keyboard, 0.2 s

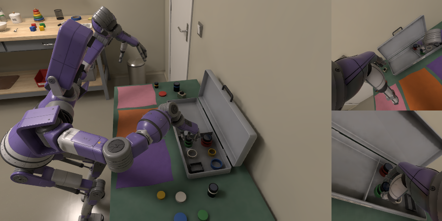R 115 756 691, 0 100 0, 100 0 -1, 25, tips 15 26 124, 24 66 126, 5 65 125, -10 43 56. L -162 447 926, 0 100 0, -98 0 -17, 96, tips 15 12 123, 21 -106 124, 4 -106 125, -13 -107 122. Base. Camera 1613, 0 64 77, 100 0 0

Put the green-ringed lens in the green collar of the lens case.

R> f5 x15
